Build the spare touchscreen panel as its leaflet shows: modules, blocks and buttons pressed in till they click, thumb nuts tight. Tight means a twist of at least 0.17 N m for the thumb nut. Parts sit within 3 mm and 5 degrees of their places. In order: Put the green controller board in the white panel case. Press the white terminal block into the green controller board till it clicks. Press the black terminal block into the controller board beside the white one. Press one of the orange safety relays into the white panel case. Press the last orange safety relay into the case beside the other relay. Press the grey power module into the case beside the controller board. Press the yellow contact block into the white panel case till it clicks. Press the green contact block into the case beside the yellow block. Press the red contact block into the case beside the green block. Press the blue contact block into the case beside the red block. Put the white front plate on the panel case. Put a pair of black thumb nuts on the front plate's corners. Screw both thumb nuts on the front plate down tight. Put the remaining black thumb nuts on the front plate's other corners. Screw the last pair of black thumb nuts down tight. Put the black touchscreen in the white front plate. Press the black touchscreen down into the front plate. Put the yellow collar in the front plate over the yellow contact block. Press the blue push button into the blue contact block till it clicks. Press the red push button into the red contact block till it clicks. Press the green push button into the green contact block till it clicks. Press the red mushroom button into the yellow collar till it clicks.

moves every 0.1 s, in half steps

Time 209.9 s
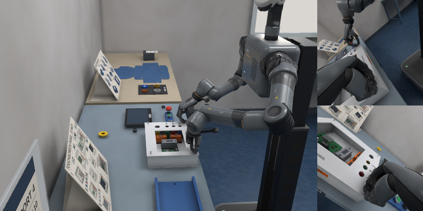C524 R540710668500600500400500505015t515530623i525564624m506561623r487540561e631668728 L544709590499600499494499400016t519470623i525437625m506439624r487460561e606632516

R497500497500614500500m500498499 L500498506502614499500
R497500497501614502500t502506499i500497499m500499500r500500499 L500496506502618499500t498495499i500503499m500502499
R497498497501616502500t501500500i500500499m500501500r500500502e466532359 L495496507502618499500t498500500i500499500m500501500r500500501
R496498495500590500500t502499500i500501499m500502500r500500502 L495498507502592499500t497501500i500497501m500499500r500500502
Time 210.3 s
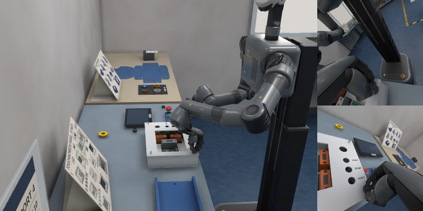C524 R541710668500600499440500580016t513529623i525564625m506560623r487540560e629678699 L544708590499600501420500440017t521472623i525438624m506438624r487460560e588636527

R496498495502542499500t502499500i500502500m500503500 L497498505499546498500t499501500i500497501m500499500
R500498497502512499500t501499500i500503500m500503500 L501498504t499501500i500498500m500497500
Rt501498500i500503500m500503500 Lt500502500i500498500m500497500
R500500500t502492500i501507500m500509501r500500502 Lt499508500i501492500m500491500r500500502
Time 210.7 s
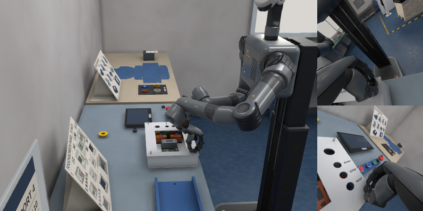C524 R541709668500600500456500590021t514527623i525567624m506564623r487540561e626679691 L544708591500600500410500457023t519474624i525434625m506436624r487460562e584636530

Rt502493500r500500504 Lt498509500m500492500r500500503
Rm500507501r500500504 Lt498506500r500500504
R498502501t501499500r500500503 Lt498500500
Lt499498500m500499500r500500502
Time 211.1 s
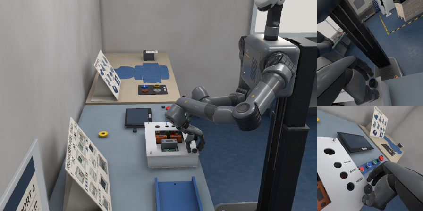C524 R540710668500600500456500590035t516521623i526573624m506573624r487540565e626679692 L544708591500600500410500457038t517481624i526427625m506428624r487460565e584636530

Rr500500501
hold
hold
R498496501500456500500 L500498500500454500500
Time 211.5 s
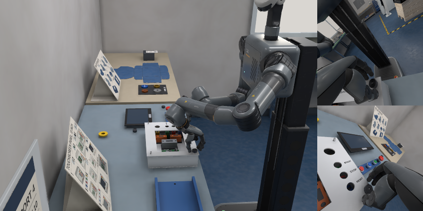C524 R540710668500600500452500588036t517521623i526573624m506573624r487540566e626679692 L544708591500600500412500453036t517480624i526427625m506427624r487460566e584636530

R498492501500410500500e527486607 L500496500500410500500
R504494502500394500500e528474630 L502496499500396500500
R504496502500394500500 L502498499498394501500
R500498500498394501500e507448627 L499500498498392501500e578474450
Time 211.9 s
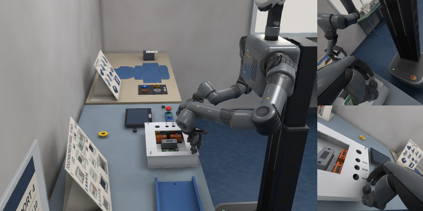C524 R540709668501600501404500528036t517521623i526573624m506573624r487540566e631674716 L544708591500600499471499404036t517480624i526427625m506427624r487460566e598635520

R499500498498394501500 L497500497501394502500
R500500500500398500500 L499500498501400502500e579490470
R500498500499406498500 L500500500500406503500e585520486
R500498500497408500500 L501498502500406503500
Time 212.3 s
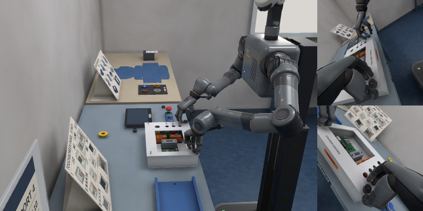C524 R540709668500600501411501454036t517521623i526573624m506573624r487540566e625658741 L544708590501600499544499410036t517480624i526427625m506427624r487460566e615633513

R499498498497408500500 L501498502501408502500e589566519
R499500498499408498500t500504500i500496500m500495500 L501500502501408502500t500495500i499506500m500504500
R497500503499408498500t500510500i499490500m500490500 L500502500498406501500t500489500i499512500m500510500
R497500505499410498500t500511500i499489500m500488500 L499500498497406503500t500488500i499513499m500511500
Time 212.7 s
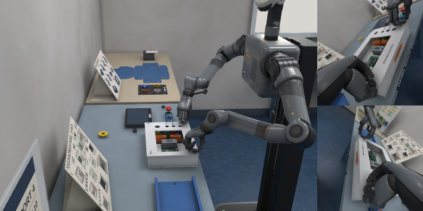C524 R540710668500600501462501407023t517527623i525567625m506566625r487540566e605637754 L544708591501600501592499460023t517473624i525435625m506434624r487460566e634651522

R495500504500410500500t500510500i499489500m500490500 L499502498497408503500t500489500i499507499m500511500
R497500500499412498500t500502500i500501500m500495500e432488478 L500502500497410503500t500502500i500501500m500505500
R502500499497440497500t500502499i500496499m500499499 L502502499498438501500t502488496i499507498m500504498
R502500499499476498500t502518493i499487495m500494496r500501498 L502502499498476501500t504474490i499514495m500511494r500500497
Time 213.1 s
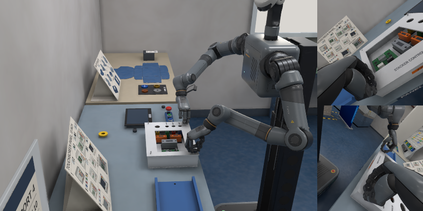C524 R540710668500600500513500401017t517529624i525566625m506560624r487540566e591631752 L544708590500600501599500512017t516471624i525438625m506438625r487460566e642667540

R502500499500494500500t504532486i498480493m500488493r500500497 Lt505466485i499518493m500514492
Rt504537482i498477491m500485492 Lt504471489i499515495m500512494r500500497
Rr500500497 Lt505468487i499517494m500514493r500500497
Rt505536483i498476491m500484492r500500497 Lt506466485i498519493m500516492r500500497
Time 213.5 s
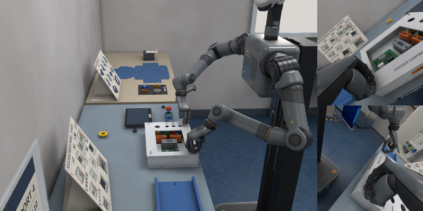C524 R540710668500600500514500401013t516532623i525565625m506559623r487540563e591631751 L544708591499600500599500512015t515469623i525439625m506438624r487460562e643667541

Rr500500497 Lt506465484i498519492r500500497
R500498497500502500500t506534483i498477491m500485492r500500497 Lt506467486i499518493m500515493r500500497
R502498499500532500500t506533485i498478492m500486493 L499500498500530500500t506469486i499517493
R500500500500568500500t506531486i498479492m500488494r500501497 L499500498500568500500t505471488i499516494m500513493r500499498
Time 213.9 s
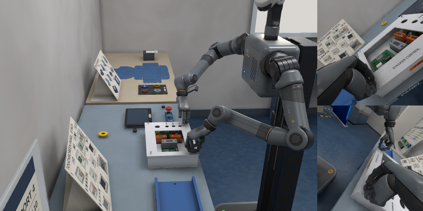C524 R540710668500600500497500400013t515532623i525565625m506558624r487540559e593631752 L544708590500600500600500496014t518469623i525438625m506439624r487460559e642665538

R500500500500584500500t505530487i498480493 L499500498502586499500t504471488m500512494
R502500499500588500500t507529488i498481493m500489494 L498500501502590499500t501472489r500499499
R502498499498568501500t508528489i499482494m500490495r500501499 L498498501500568500500r500499499
R503498497497534503500t510527490i499483494m500494498 L498498501501532502500r500499499
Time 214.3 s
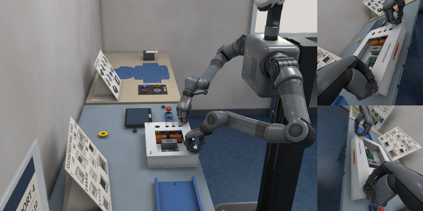C524 R540710668500600500445500416009t511533622i525563625m506555622r487542557e606636755 L544709590500600499583499445014t522469623i525438625m506440624r487458557e633649521

R503498497t511526490m500495498r500502499
Rt512525490 Lt496472489m500510495r500499499
Rt512523491i499484494m500496498 L500498503
R502498496500490500500t506512497i499492498m500498499 L500498503500492500500t497485495i499509497m500505497
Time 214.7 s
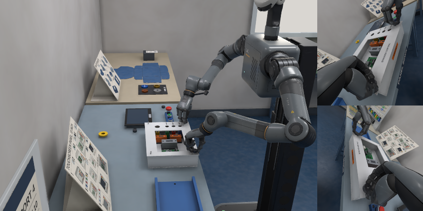C524 R540710668500600500445500416010t512533622i525563625m506555622r486543556e608637755 L544709590500600500583500445014t522469623i525438625m506440624r486457556e632648520

R502498496502472499500t499500500i500499500m500500501r500499500 L500498503500474500500t501500500i500500501m500501500r500501501
R503498497500470500500t499500500i500501500m500501500 L500498503501470502500t500501500i500499500m500499500
R502498499500484500500t500499500i500502500m500502500 L501498502501484502500t500501500i500498500m500498500
Rt500499500i500502500m500503500 Lt500500499i500498499m500497499
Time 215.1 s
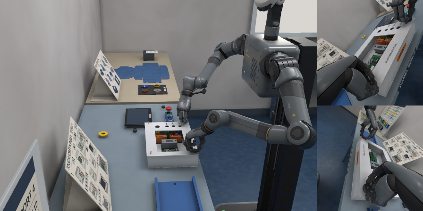C524 R540710668500600500459500409014t511530623i525566625m506556623r486542556e602632755 L544708590500600500591500458019t522472624i525436625m506438624r487458557e636653524

Rt500498499i500502499m500504500 L501500502t500501500i500497500m500497500
R503494497t503492500i501507500m500513501r500499504 L501496502t498507500i501492500m500490500r500501503
R502486499t504492501m500517502r500498506 L500486500t496509500r500501505
R501472502t504494501i500504500m500515501r500498508 L500470500t496505500r500502506e491486486
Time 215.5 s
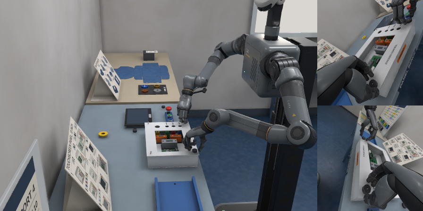C524 R540708668500600500459500409032t514523623i526572625m506571624r487541561e602632755 L544706590500600500591500458034t519479624i526428625m506429624r487459561e636653524

R500456500t503497501m500505501 L500456500i500499500m500498501r500500506
R500460500m500499500r500500504 L500460500r500500504
R500480500 L500480500t499499500r500500503
Rt501500500
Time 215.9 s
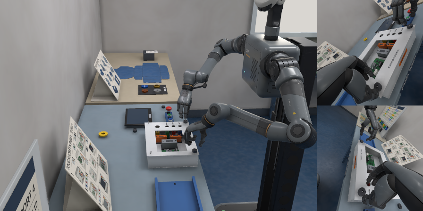C524 R540701668500600500459500409034t516521624i526572625m506572624r487540566e602627757 L544700590500600500591500458034t517479624i526428625m506428625r487460567e635650522

R500500500r500500501
L500500500
hold
hold
R502498499
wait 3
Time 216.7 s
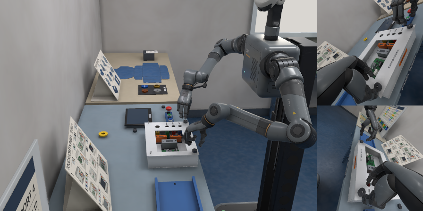C524 R540701668500600500459500409034t517521624i526572625m506572624r487540567e602627757 L544700590500600500591500458034t517478624i526428625m506428625r487460567e635650521

B503500500
B512500500
B525500500
B538500500
